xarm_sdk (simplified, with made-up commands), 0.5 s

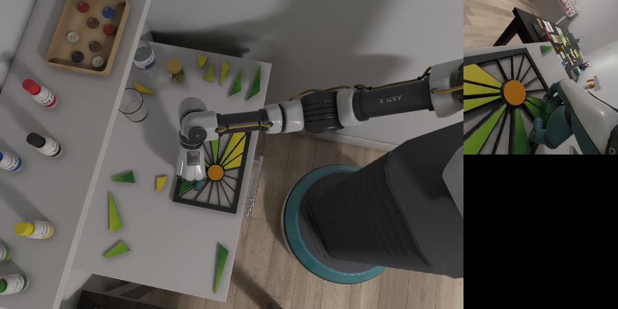R 577 -300 23, 25 -2 -97, 20 98 4, 15, tips 18 26 107, 17 67 109, 7 45 63, -10 43 55, -22 42 51. Base. Camera 529 -74 1038, -8 -23 -97, -94 33 -1
arm.set_servo_cartesian([577.1, -299.7, 23.0, 177.9, 14.4, 168.2])
arm.set_gripper_position(135)
arm.move_thumb(17.8, 25.8, 107.1)
arm.move_index(17.3, 67.2, 108.6)
arm.move_middle(6.5, 45.0, 62.8)
arm.move_ring(-10.2, 42.6, 55.5)
arm.move_little(-21.9, 41.7, 50.8)
base.move(0.0, 0.0, 0.0)

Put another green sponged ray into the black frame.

arm.set_servo_cartesian([531.8, -389.9, 46.6, 178.5, 10.2, 135.3])
arm.set_gripper_position(126)
arm.move_thumb(17.7, 27.0, 106.0)
arm.move_index(17.2, 67.2, 107.6)
arm.move_middle(6.5, 43.9, 72.6)
arm.move_ring(-10.1, 41.0, 62.6)
arm.move_little(-21.1, 39.9, 57.4)
base.move(0.0, -0.1, 0.0)
